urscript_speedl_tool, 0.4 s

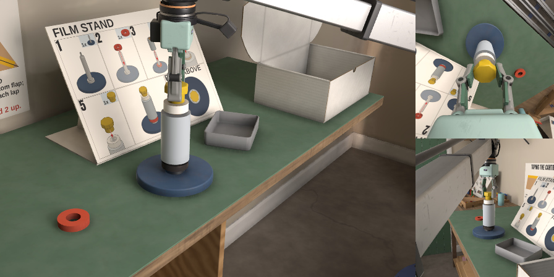R -45 331 914, 0 100 0, -6 0 -100, 43. Camera 522, 2 43 90, 100 -4 0

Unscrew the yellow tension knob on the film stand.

speedl(in_tool([0.000, -0.001, 0.002, 0.00, 0.00, -2.09]), a=5)
rq_move(166)
